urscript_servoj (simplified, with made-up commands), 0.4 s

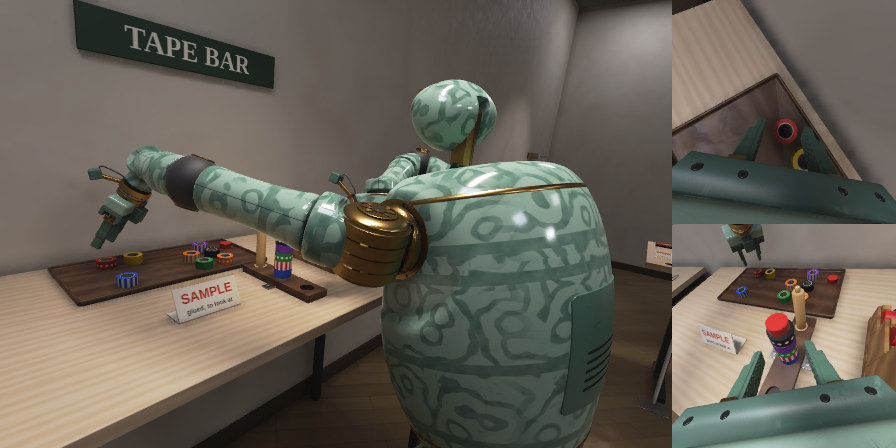R joints 125 5 -95 126 -161 88 69, 440 132 120, 63 53 -57, 64 -77 0, 56. L joints 120 34 -113 42 -125 88 38, 742 487 76, 28 42 -86, 82 -58 -2, 50. Torso joints 170. Base. Camera -224 604 345, 74 -63 -22, -63 -77 8
right: servoj([2.1741, 0.0794, -1.6541, 2.2054, -2.8023, 1.5415, 1.2070])
right: rq_move(125)
left: servoj([2.0991, 0.5995, -1.9760, 0.7285, -2.1740, 1.5352, 0.6664])
left: rq_move(140)
set_torso([0.170])
set_base([0.000, 0.000, 0.0000])

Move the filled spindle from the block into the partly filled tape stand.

right: servoj([2.0909, 0.0199, -1.7378, 2.0629, -2.8685, 1.4434, 1.2195])
left: servoj([2.1028, 0.6017, -1.9769, 0.7347, -2.1756, 1.5373, 0.6684])
set_base([0.000, 0.000, -0.0002])
